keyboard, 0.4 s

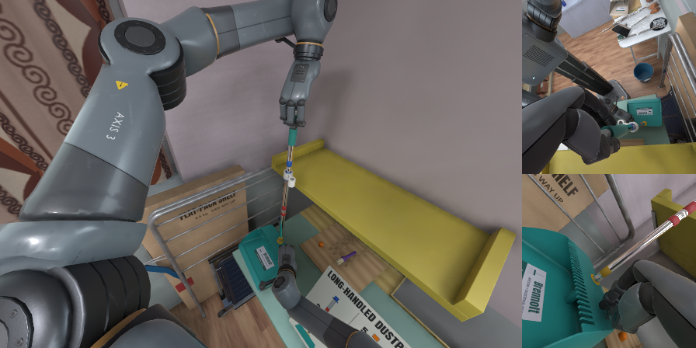R 114 779 419, 26 85 45, 1 -47 88, 0, tips 13 45 119, 24 49 124, 6 54 126, -13 51 121. L 92 185 493, 22 91 36, 45 -42 79, 19, tips 16 -31 123, 25 -65 124, 6 -68 125, -14 -59 121. Head 29 38. Camera 1699, 0 61 79, 100 0 0

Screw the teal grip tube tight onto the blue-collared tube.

R> thumb 1 5 -1 index 0 -2 -1 middle 0 -2 0 L> d1 f2 w8 i1 e47 x15
